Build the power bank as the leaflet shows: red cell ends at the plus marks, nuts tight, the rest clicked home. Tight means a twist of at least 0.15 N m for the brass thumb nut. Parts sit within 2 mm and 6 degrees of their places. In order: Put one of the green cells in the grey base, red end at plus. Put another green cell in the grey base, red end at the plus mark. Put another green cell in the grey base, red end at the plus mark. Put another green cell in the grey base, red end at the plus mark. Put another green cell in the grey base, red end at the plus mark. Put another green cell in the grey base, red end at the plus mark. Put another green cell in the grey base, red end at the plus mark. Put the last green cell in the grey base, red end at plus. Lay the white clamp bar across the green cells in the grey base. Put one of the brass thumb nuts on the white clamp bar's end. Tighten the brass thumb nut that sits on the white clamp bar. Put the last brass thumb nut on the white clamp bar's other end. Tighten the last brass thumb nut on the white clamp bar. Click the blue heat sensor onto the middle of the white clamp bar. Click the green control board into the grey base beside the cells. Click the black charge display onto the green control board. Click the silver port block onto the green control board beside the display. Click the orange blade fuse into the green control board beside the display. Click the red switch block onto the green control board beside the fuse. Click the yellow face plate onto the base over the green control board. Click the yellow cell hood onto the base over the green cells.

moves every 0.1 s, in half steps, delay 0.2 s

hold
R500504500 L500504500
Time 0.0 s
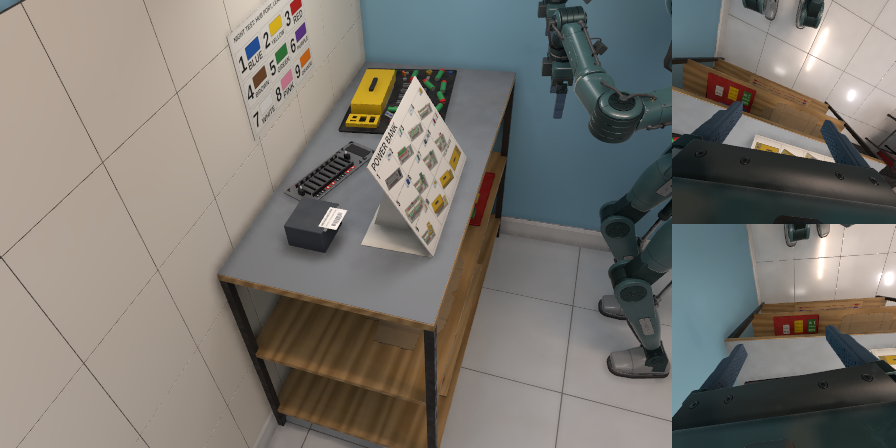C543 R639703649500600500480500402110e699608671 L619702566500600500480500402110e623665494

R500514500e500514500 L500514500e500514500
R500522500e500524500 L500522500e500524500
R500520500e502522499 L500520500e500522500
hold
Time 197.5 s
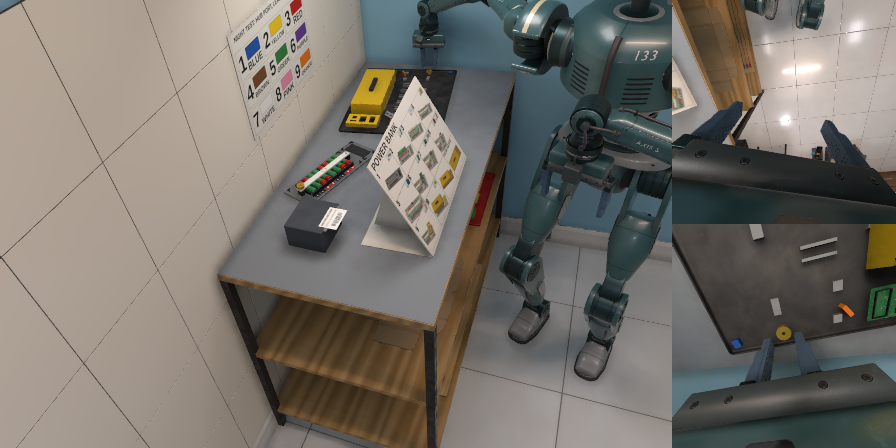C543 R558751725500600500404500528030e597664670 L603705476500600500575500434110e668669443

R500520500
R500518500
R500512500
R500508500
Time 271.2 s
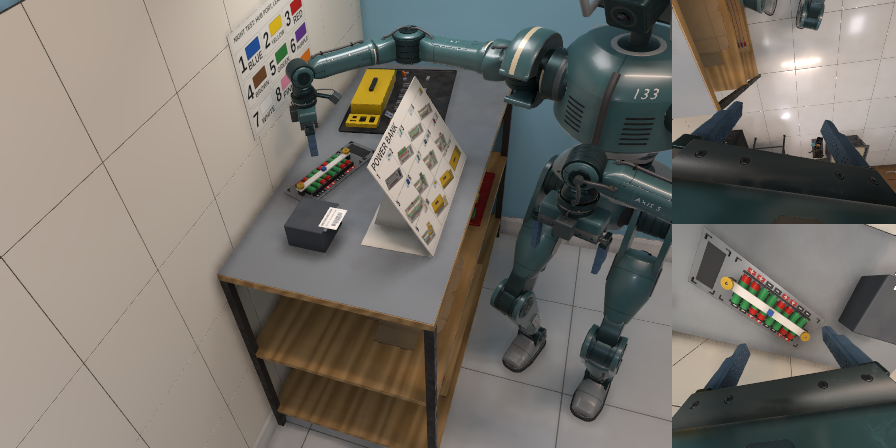C543 R459721579500600500512500401102e531667602 L589705439500600500575500434110e654669406

B473489487
B460483481
B451479476
B447478474
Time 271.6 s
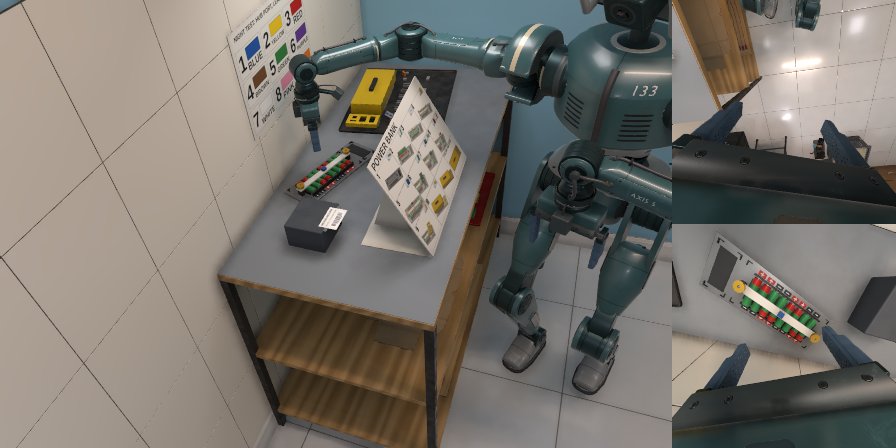C543 R463721591500600500510500400102e537667616 L589706448500600500573500432110e653669417

B447478475
B452480478
R501500498 B461484481
B475490487
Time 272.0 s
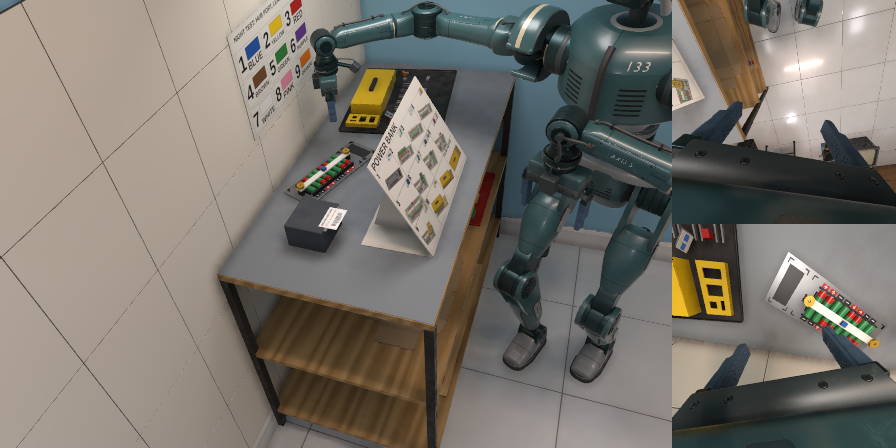C543 R477721628500600500502500400102e552667647 L592705476500600500568500427110e653669439

B489495494
B493496496
B484491492
B470482485
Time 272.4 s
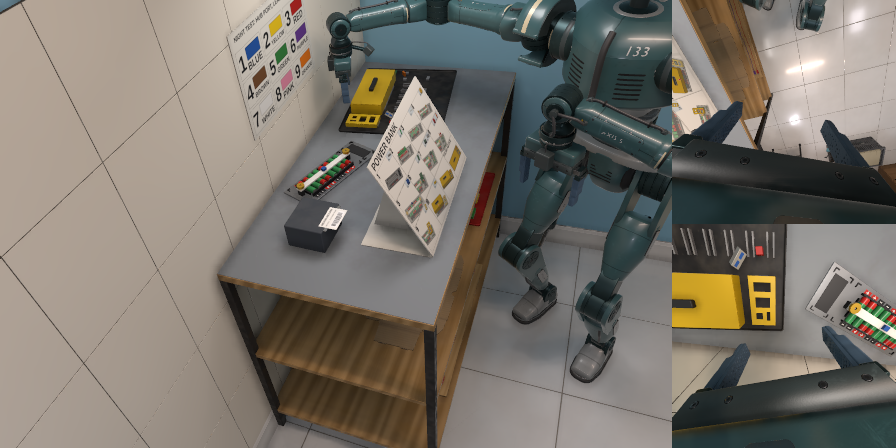C543 R484721643500600500499500400102e558667657 L594705487500600500566500424110e653669447

B458475479
B451472476
B449471475
B451472476
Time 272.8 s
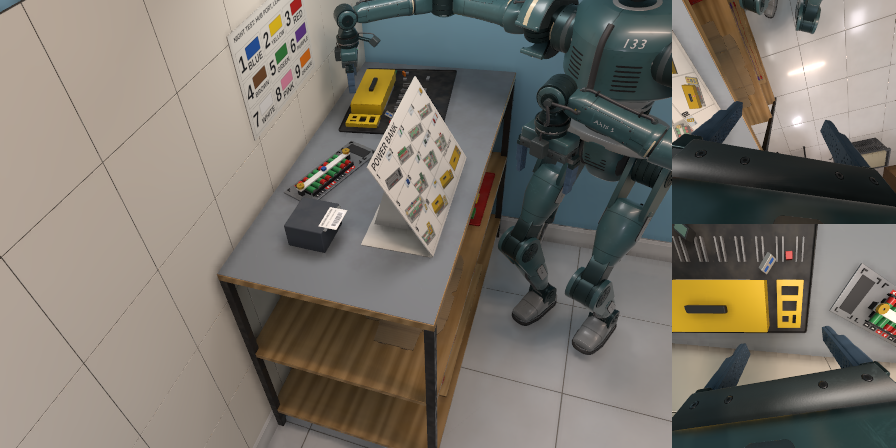C543 R493721667500600500494500400102e570667680 L595705505500600500562500421110e653669464

B457475479
B468481484
B480489490
hold
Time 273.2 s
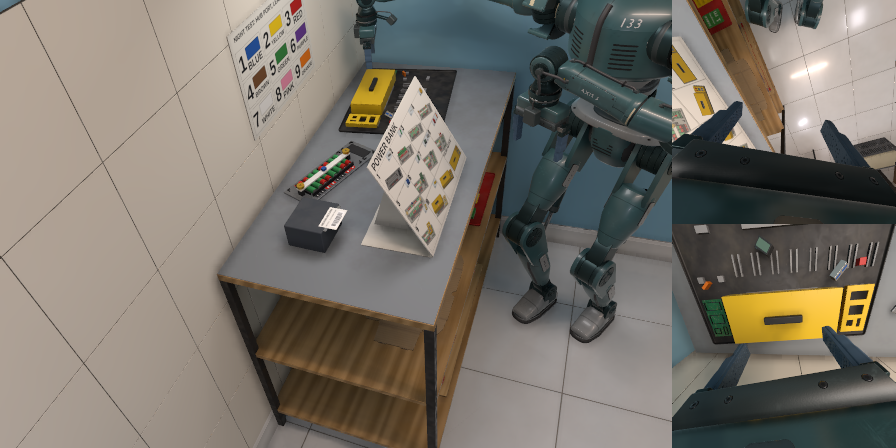C543 R507721696500600500488500401102e582667701 L599705529500600500557500418110e654669482

hold
hold
hold
hold
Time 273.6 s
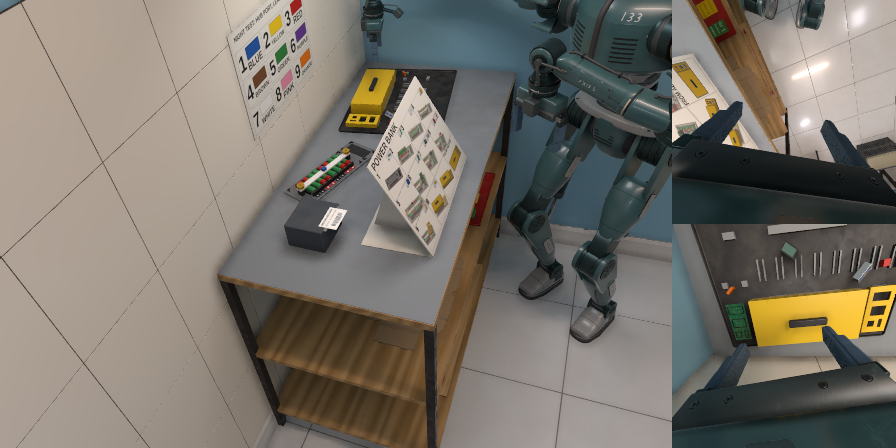C543 R511721703500600500486500401102e586667707 L600705535500600500555500417110e654669487

hold
hold
R500504509500522500500
R502510521500546500500
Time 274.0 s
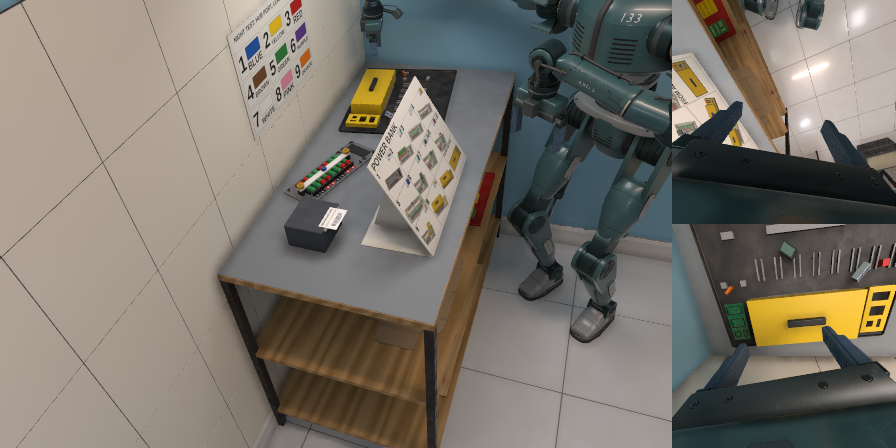C543 R511721704500600500486500401102e586667708 L600705535500600500555500417110e654669487

R505518533500570500500
R506526542500588500500
R509532550500600500500
R510538557500604500500
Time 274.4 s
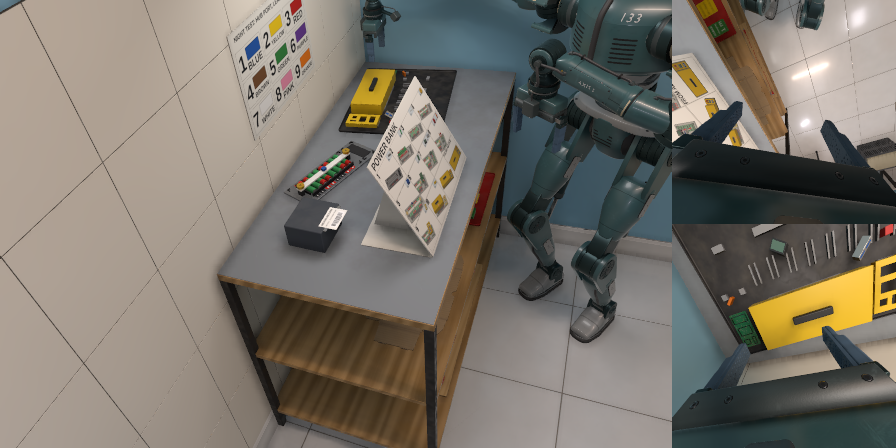C543 R512724709500600500450500414102e587667708 L600705535500600500555500417110e654669487

R515546566500604500500
R516554573502604501500
R516556573502596501500
R516552564502582501500
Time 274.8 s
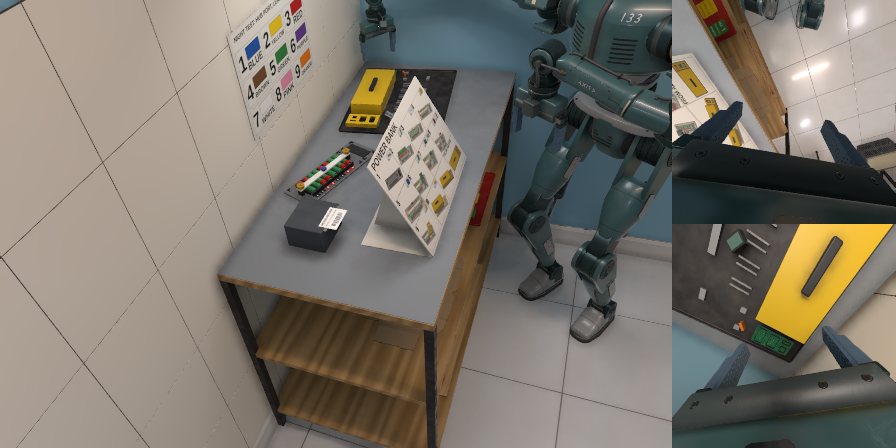C543 R514733722500600500404500473102e587668708 L600705535500600500555500417110e654669487

R512550547502556501500
R505544524499530502500
R502528510500512500500
hold
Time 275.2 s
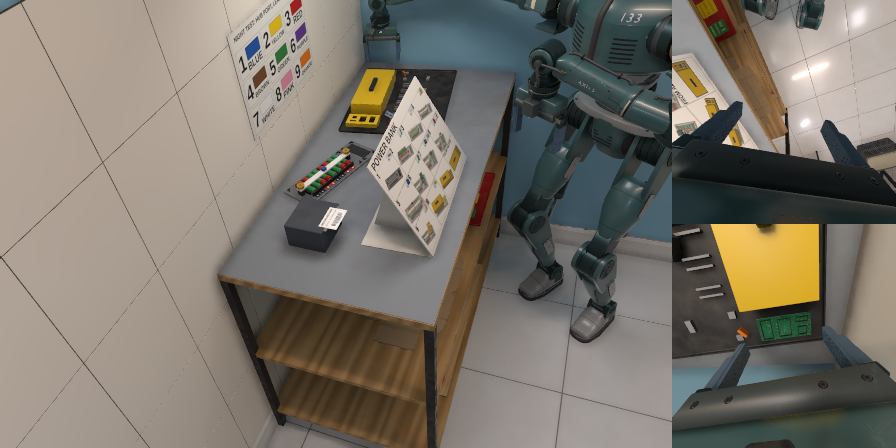C543 R517744733500600500403500524102e584672706 L600705535500600500555500417110e654669487

R500500500502500501500
hold
hold
hold
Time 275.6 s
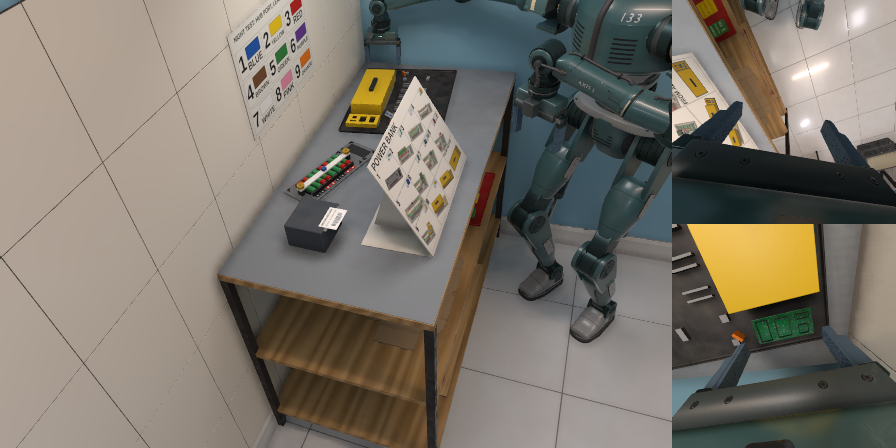C543 R517746734500600500404500528102e584672706 L600705535500600500555500417110e654669487

hold
R499498497
hold
hold
hold
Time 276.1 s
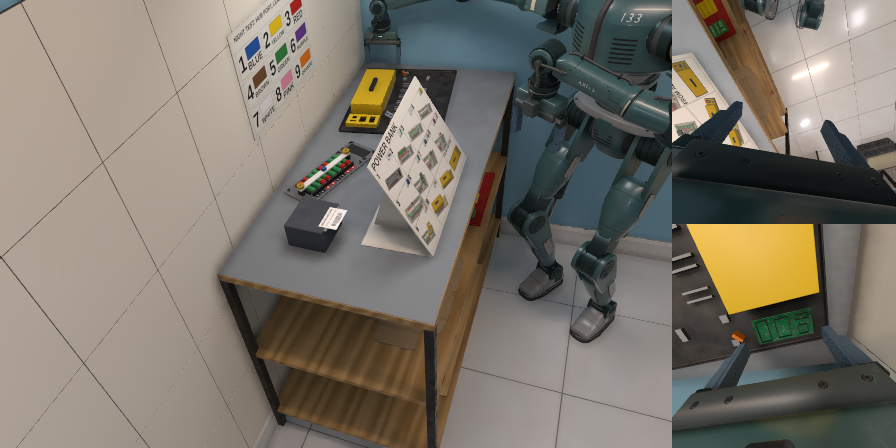C543 R517746734500600501404500527102e584672706 L600705535500600500555500417110e654669487

R498510495498500499500
R498520490
R498528490
R500530496
R500526500
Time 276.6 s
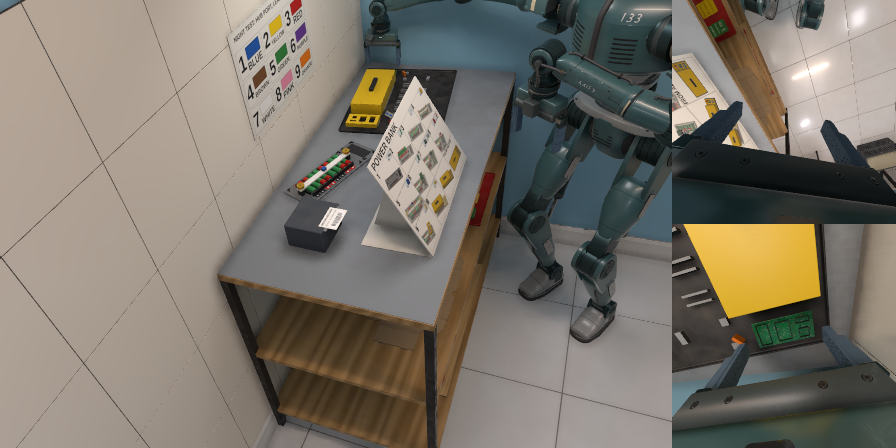C543 R516749732500600500404500528102e583674705 L600705535500600500555500417110e654669487

R500522500
R500514500
R500510500
R500508500
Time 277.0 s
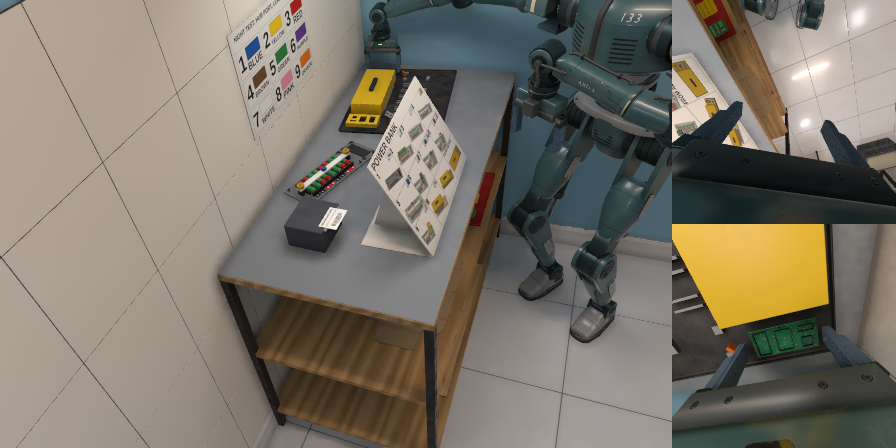C543 R517754732500600500404500528102e582676703 L600705535500600500555500417110e654669487

R500506500
R499504502
hold
hold
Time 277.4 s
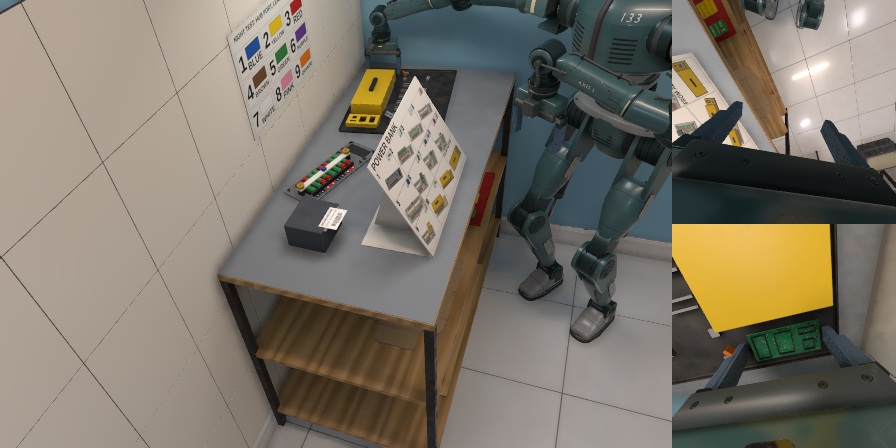C543 R517756732500600500404500527102e581677702 L600705535500600500555500417110e654669487

hold
R500500500500500500485
hold
hold
hold
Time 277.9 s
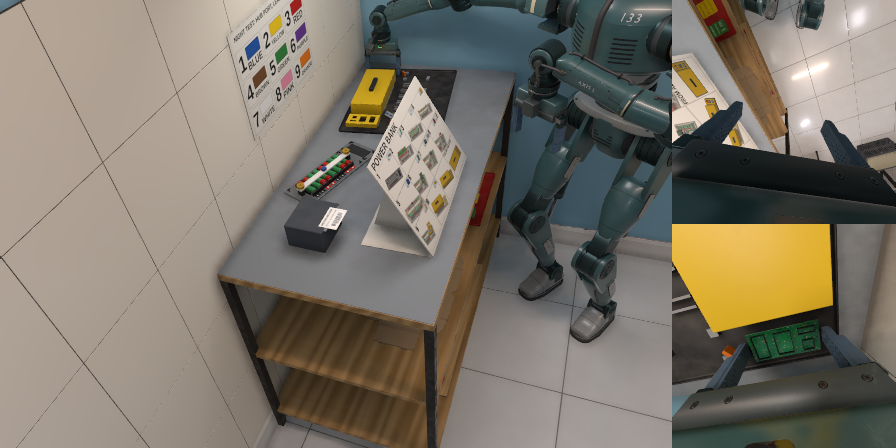C543 R516756732500600500404500527094e581678702 L600705535500600500555500417110e654669487

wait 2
R501488498
R501464498
R498438495
R496418483500502500500
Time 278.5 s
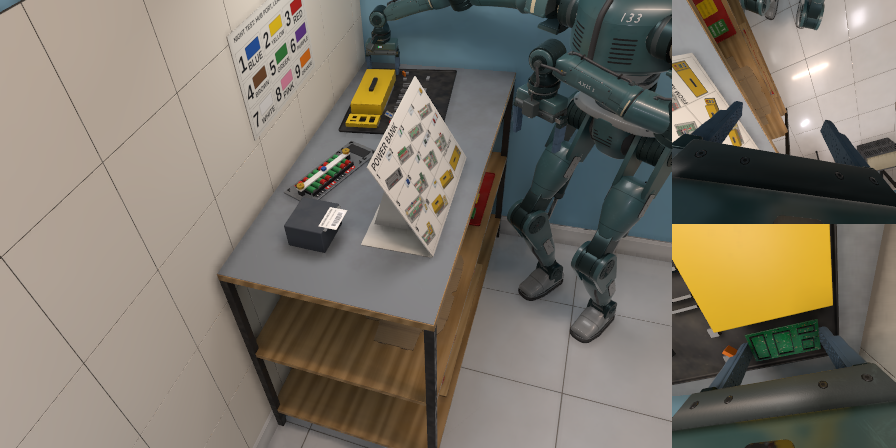C543 R516754732500600500404500527093e582675704 L600705535500600500555500417110e654669487

R492422455500508500500
R484444418498514499500
R479466399498516499500
R480478402500516500500
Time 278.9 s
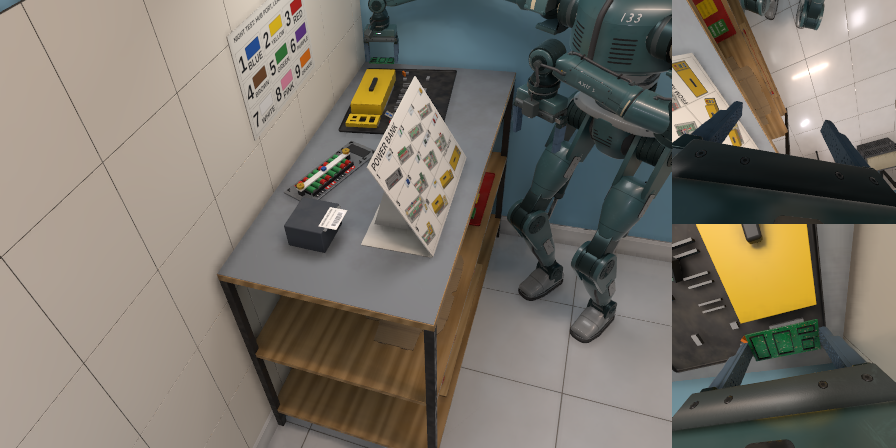C543 R515738726500600500405500531093e587668708 L600705535500600500555500417110e654669487

R485486419500512500500
R489490436498510499500
R491494457
R495498481500502500500
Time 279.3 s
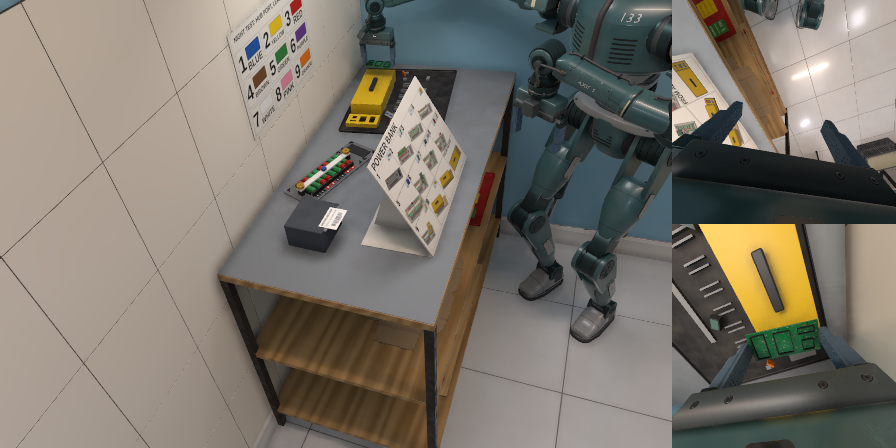C543 R512734706500600500409500541093e586668707 L600705535500600500555500417110e654669487

hold
hold
hold
hold
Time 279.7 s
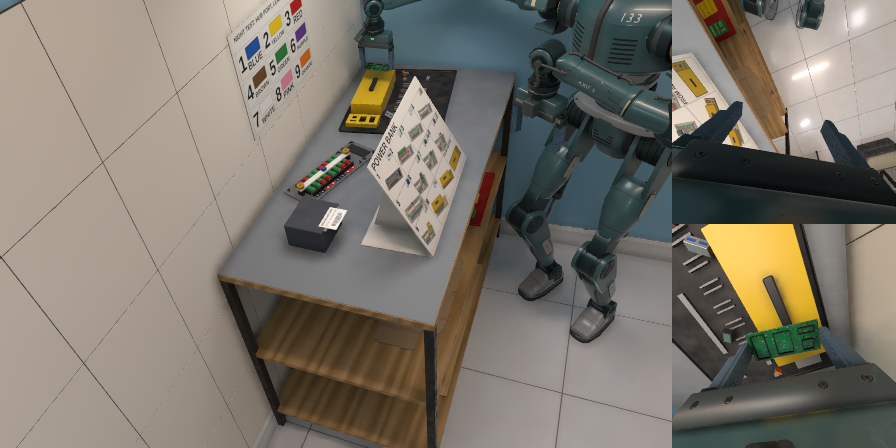C543 R511733702500600500409500542093e585669707 L600705535500600500555500417110e654669487

B502501505
B506504518
B512507536
B517510552
B520511561
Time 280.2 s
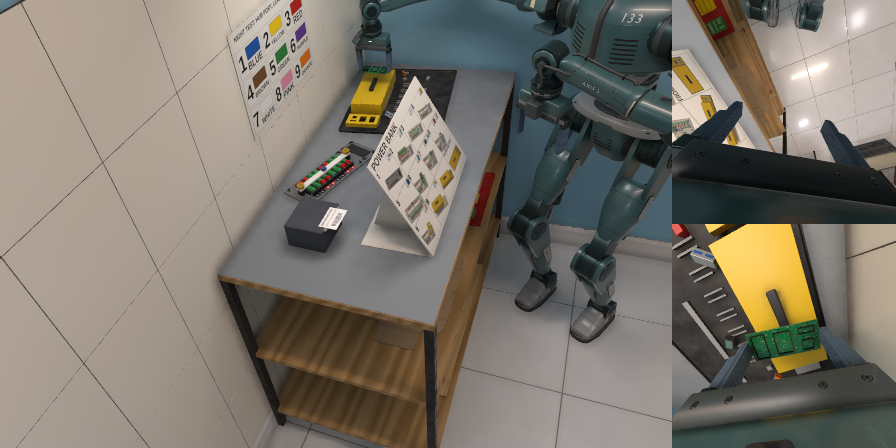C543 R505733692500600500407500538093e579669700 L602705529500600500560500420110e659669483

B520511561
B518510554
B513508539
B507504521
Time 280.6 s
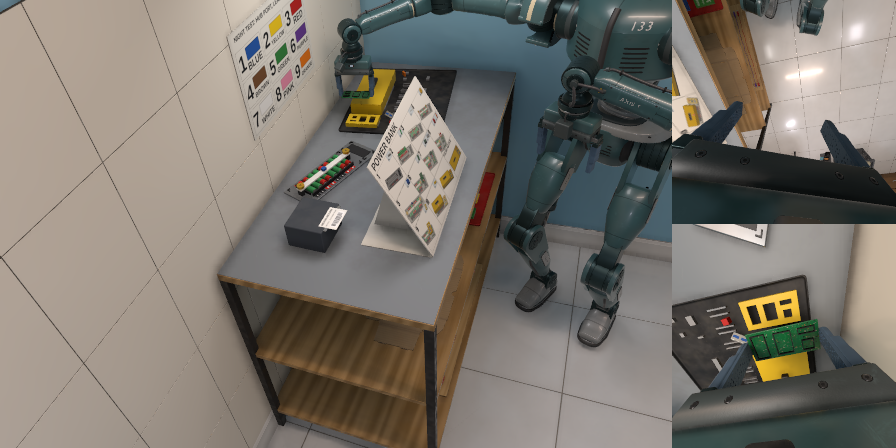C543 R488733651500600500402500521093e560669672 L613705508500600500573500431110e677669474

hold
hold
hold
hold
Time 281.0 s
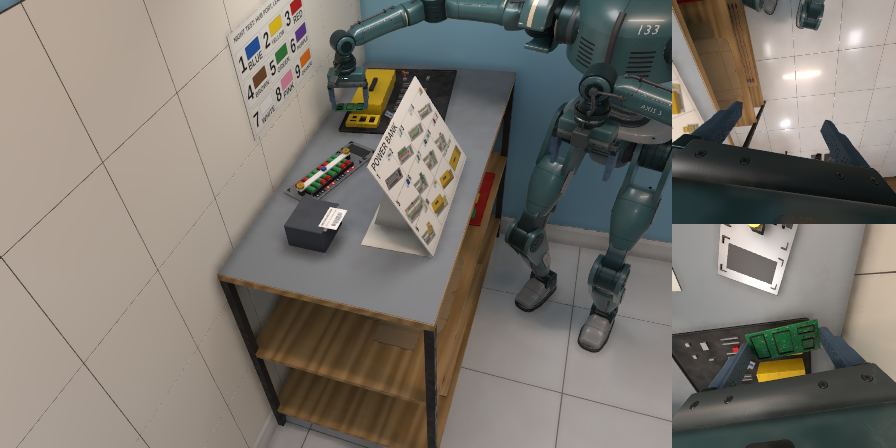C543 R486733643500600500402500517093e557669666 L616705504500600500575500434110e681669472

hold
hold
R501500496500504500500
R501502470500520500500
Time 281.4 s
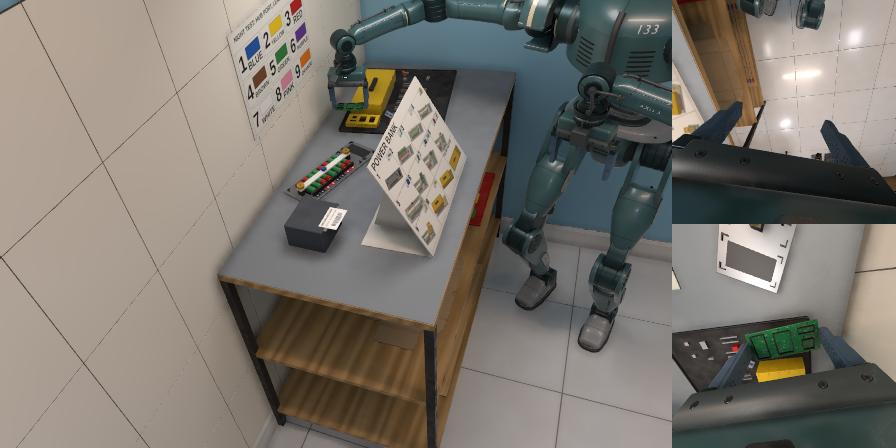C543 R486733643500600500402500517093e557669666 L616705504500600500575500434110e681669472

R505506437500538500500
R507518403500554500500
R511534385500564500500
R511558394500554500500
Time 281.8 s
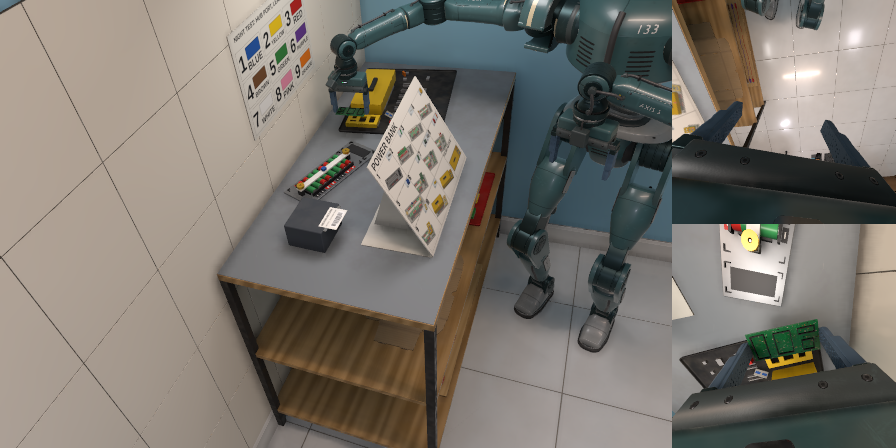C543 R487735631500600500409500542093e554671663 L616705504500600500575500434110e681669472

R510574424500538500500
R505574463500520500500
R502562488
R500536500
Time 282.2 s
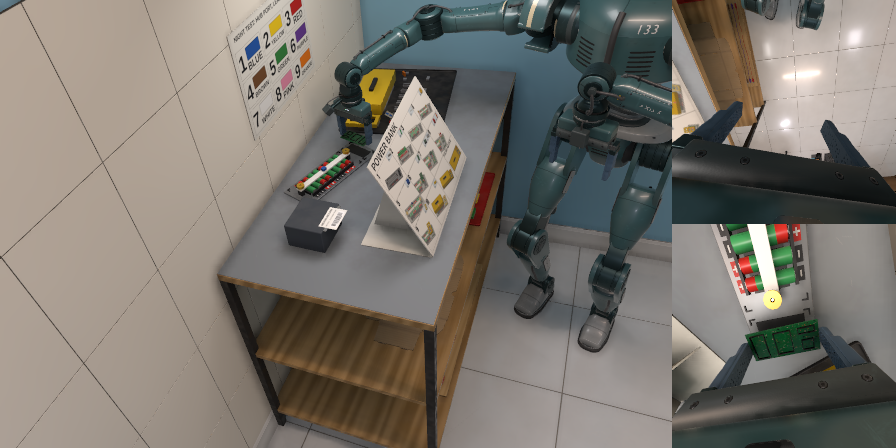C543 R489749614500600500425500566093e550678653 L616705504500600500575500434110e681669472

hold
hold
hold
R500500500
hold
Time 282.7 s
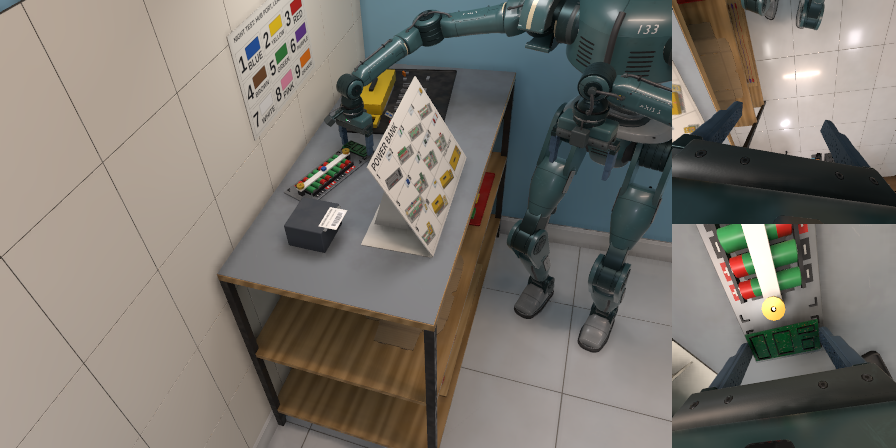C543 R489754614500600500425500567093e550680653 L616705504500600500575500434110e681669472

R502500501
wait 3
R499504502
R499506504
R500506503
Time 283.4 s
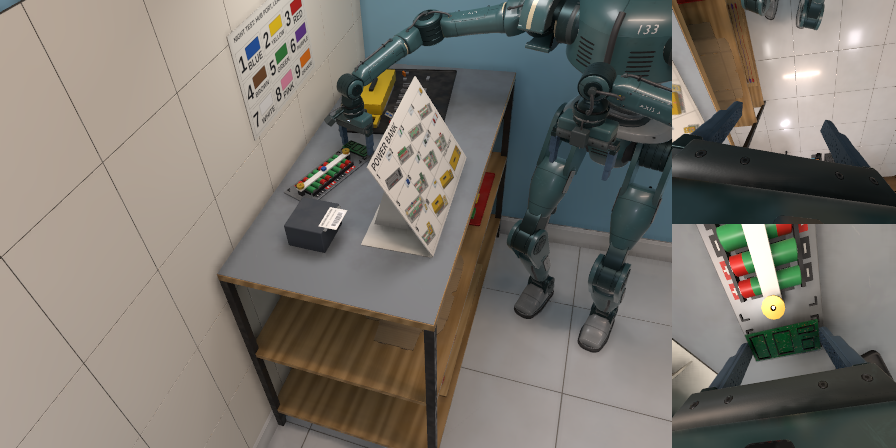C543 R489754614500600500425500567093e550680653 L616705504500600500575500434110e681669472

R499506502502500501500
R500506500
R500506500
R500506500
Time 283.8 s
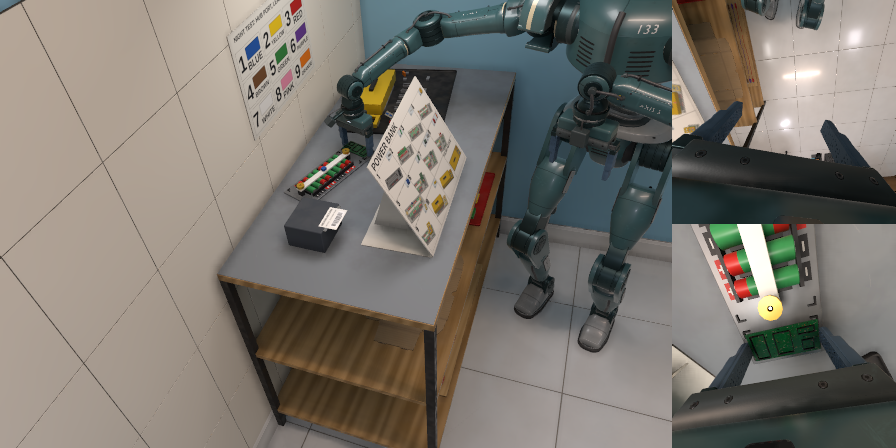C543 R489755614500600501425499567093e550680652 L616705504500600500575500434110e681669472

R500506500
R500508500
R499508502
hold
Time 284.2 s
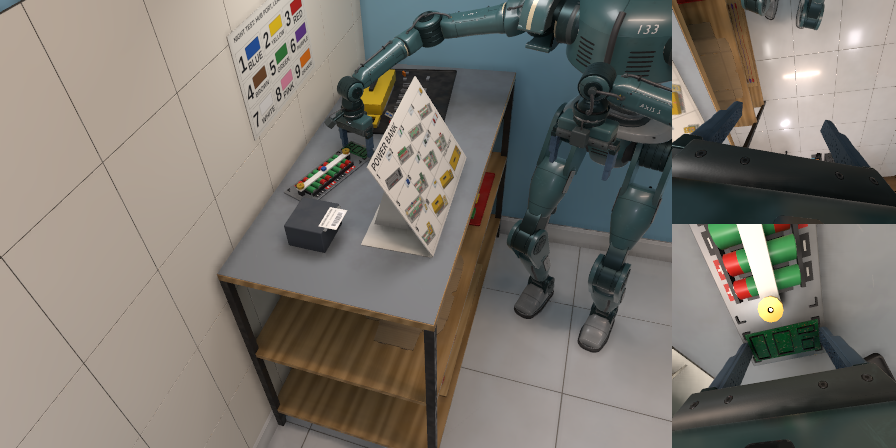C543 R489756614500600500426500567093e550681652 L616705504500600500575500434110e681669472

hold
R499506502
R499504502501500498514
R499502502501500498507
R499502502502500501500
hold
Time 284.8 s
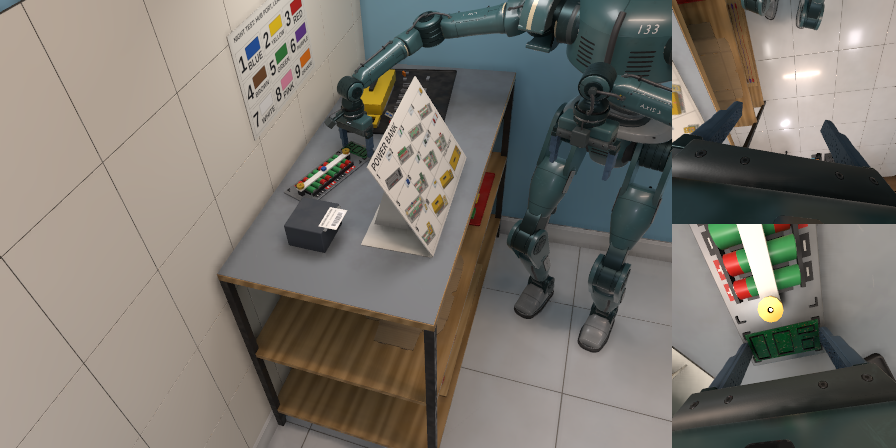C543 R489756614500600500426500567093e550681652 L616705504500600500575500434110e681669472

hold
hold
R500502500
hold
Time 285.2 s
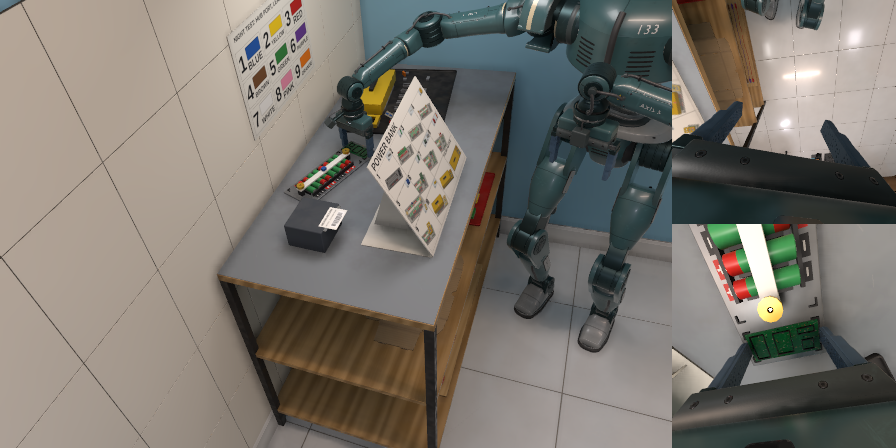C543 R489756614500600501426500567099e550681652 L616705504500600500575500434110e681669472

R500498500
R501472498
R502442504500500500500
R506422533500502500500
R514418568500504500500
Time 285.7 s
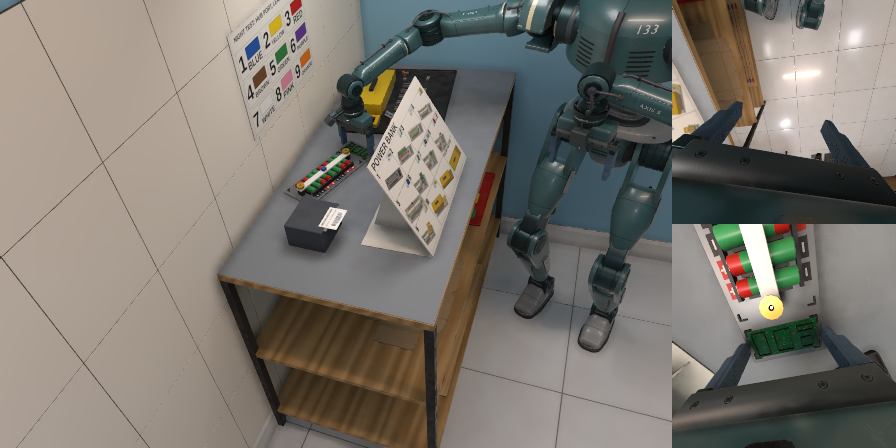C543 R489750615500600501426499567100e551678654 L615705504500600500575500434110e681669472

R522424600500508500500
R531438618498508499460
R540456625498510499460
R550472625500510500460e569434571
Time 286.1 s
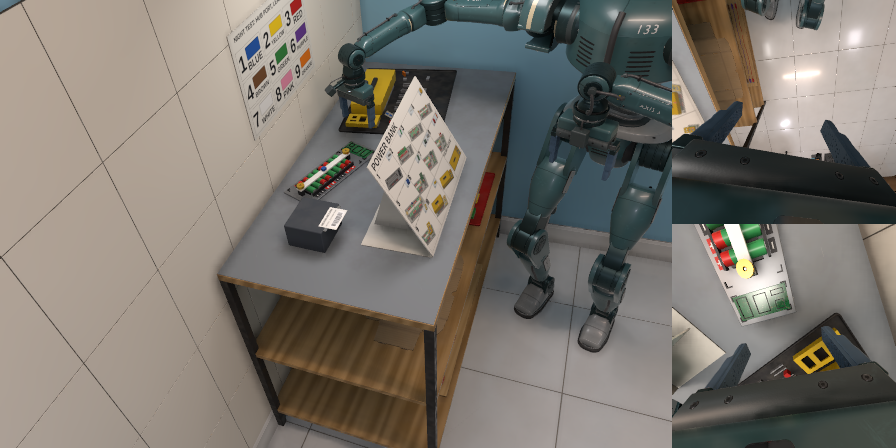C543 R493734634500600500429499570100e559667669 L616705504500600500575500434110e681669472

R565492620500510500460e572442563
R579510612498508499460
R591522607500508500460
R596528598501508498465
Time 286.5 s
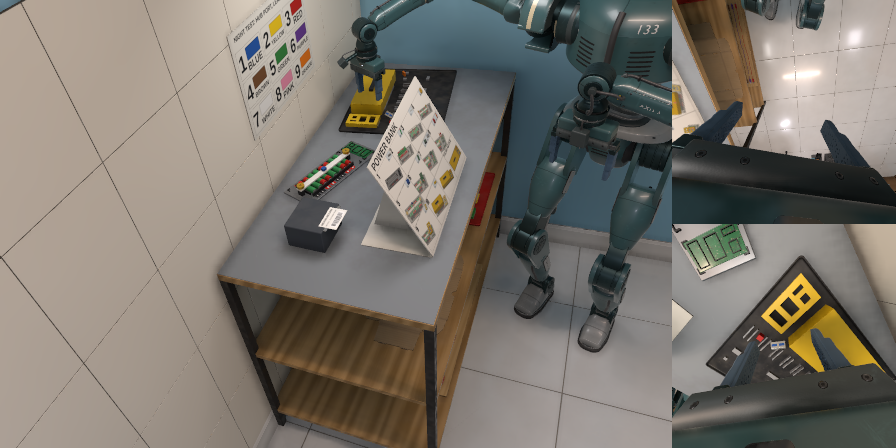C543 R507732660500600500434500575063e574653683 L616705504500600500575500434110e681669472

R600532593501506498500
R598534589500506500500e577474529
R591534578500506500500
R580536567498504499500
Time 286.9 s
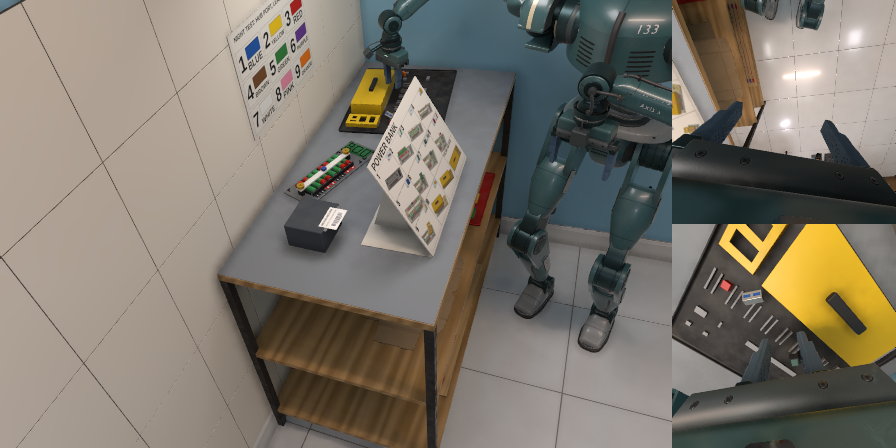C543 R528739680500600500438499578028e591644690 L616705504500600500575500434110e681669472

R550542543
R524546522501502498500
R505530507
hold
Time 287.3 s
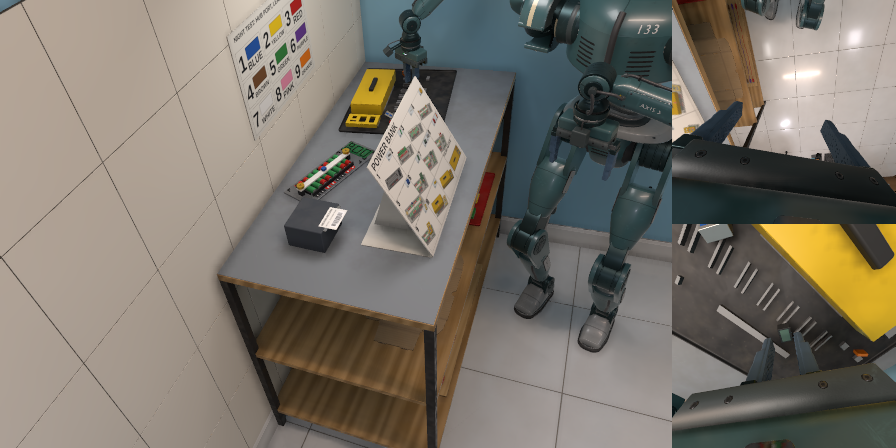C543 R539748690500600500440500580028e597645693 L616705504500600500575500434110e681669472

R500500500
hold
R500500500499500502505
R500502500496500505500
R502504501494500508500
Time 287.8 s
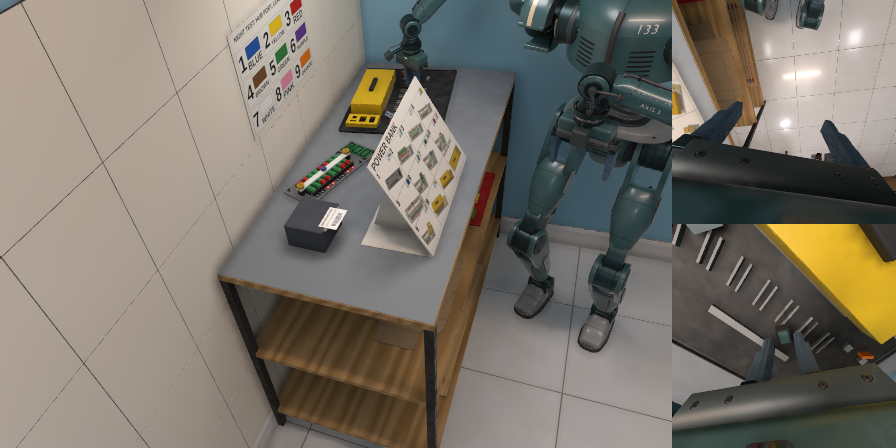C543 R540749690500600500440500580028e597645693 L616705504500600500575500434110e681669472

R503506500494500511497
R501506498493502512500
R500504500491502511500
R500504500492500509500
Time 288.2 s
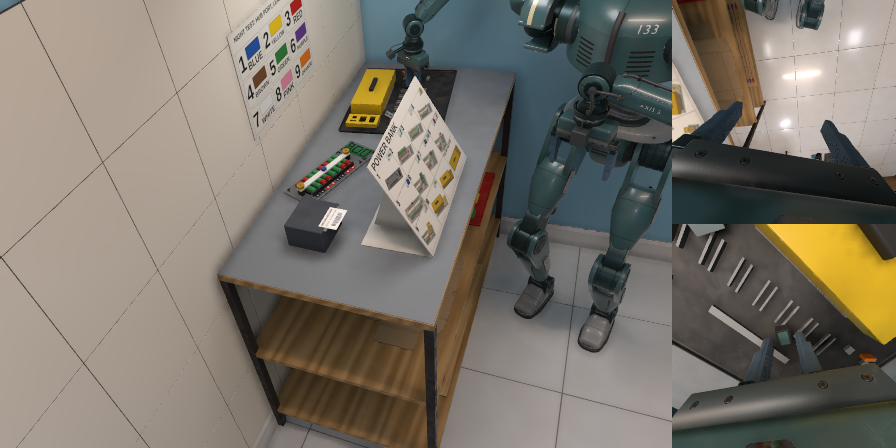C543 R540750690494600496440500580030e601646694 L616705504500600500575500434110e681669472

R502510501497500507500
R500518500
R500516500
R500510500
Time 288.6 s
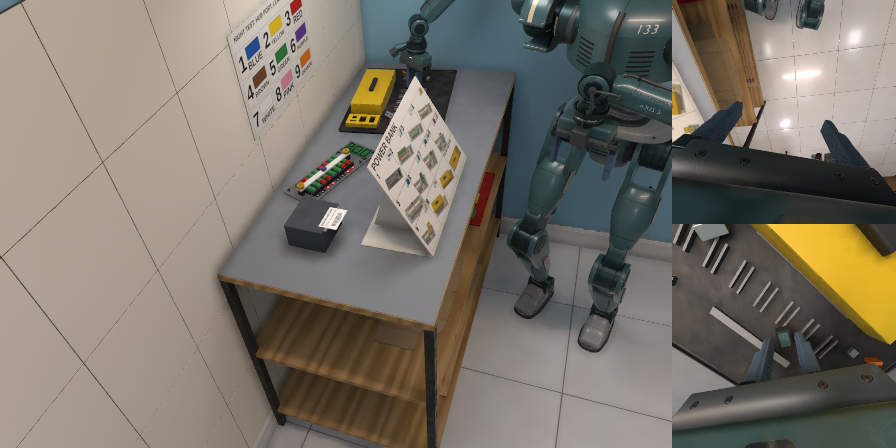C543 R540752690488599492441499580030e603648695 L616705504500600500575500434110e681669472

R502508501
R500508500
hold
hold
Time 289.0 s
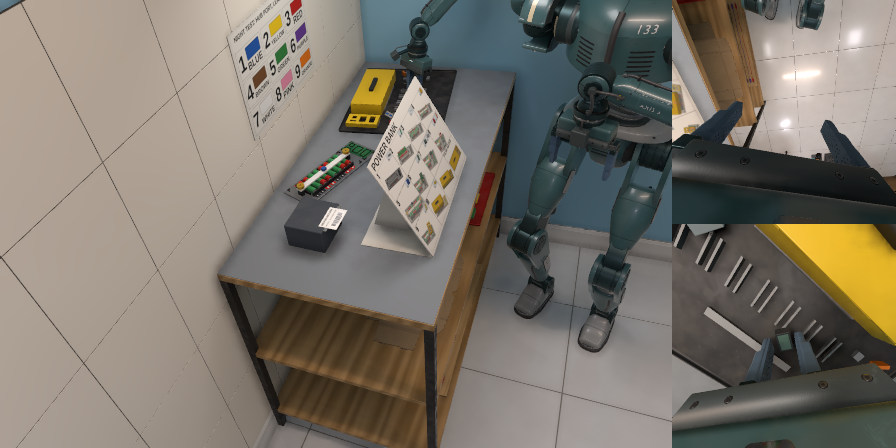C543 R540754690488599492441499580030e602649695 L616705504500600500575500434110e681669472

hold
R500500500500500500482
hold
hold
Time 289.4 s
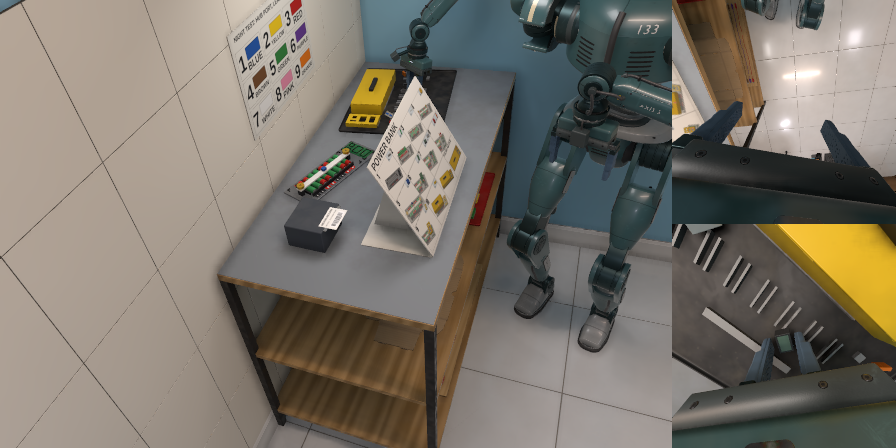C543 R540755690488599492441499580027e602649695 L616705504500600500575500434110e681669472

hold
hold
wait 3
R500470500
R497442495498494499500
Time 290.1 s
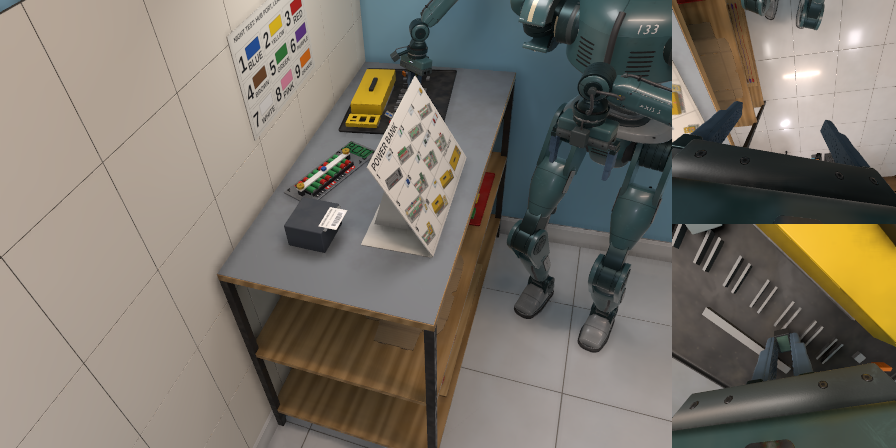C543 R540755690488599492441499580019e602649695 L616705504500600500575500434110e681669472

R478430467503462497500
R453436434504428495500e474500494
R437450413507406495500e451514491
R433464408507398495500
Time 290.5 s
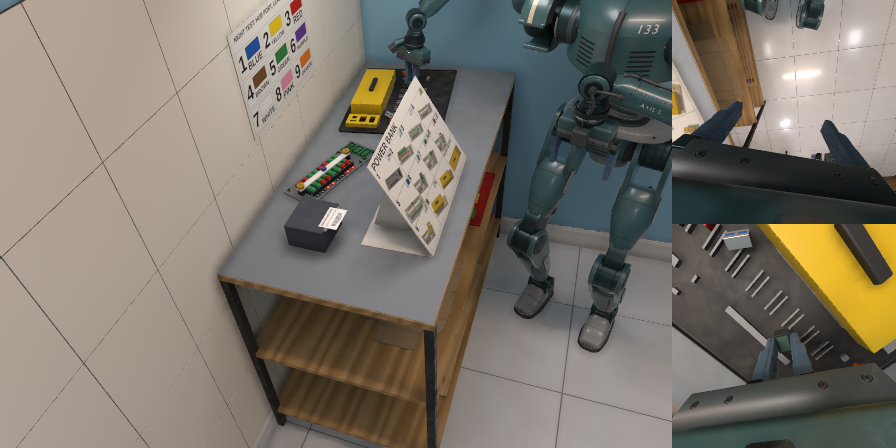C543 R535741683492599490421499562019e602646694 L616705504500600500575500434110e681669472

R433472408508396496500
R432472406508396499500
R430474402509396502500
R428476401507398503500
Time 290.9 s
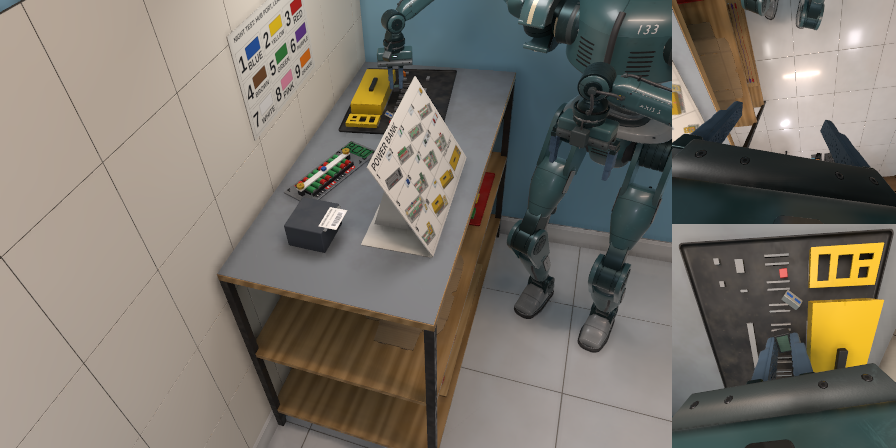C543 R521734663501600494401500489019e586651690 L616705504500600500575500434110e681669472

R431484403507398503500
R436494410508396506500
R443504418507394508500
R449512426504396508500
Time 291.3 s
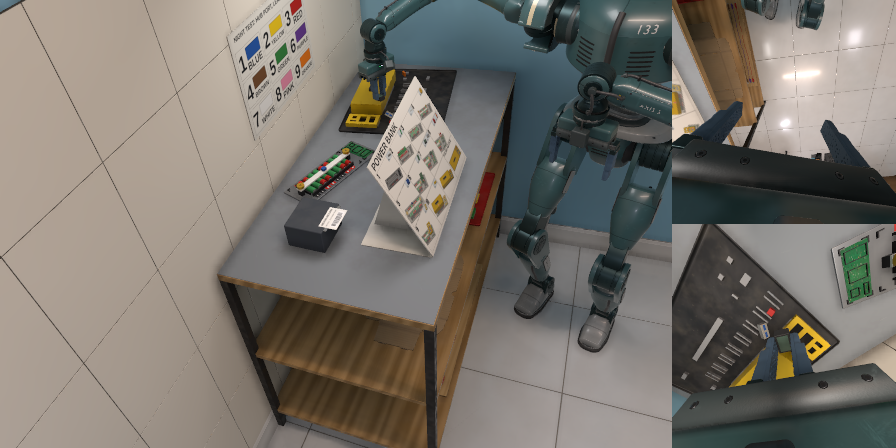C543 R506730643500600500435500424019e570659680 L616705504500600500575500434110e681669472

R456518431501396508500
R459522433500396510500
R460526435500396510500
R462530436498398509500
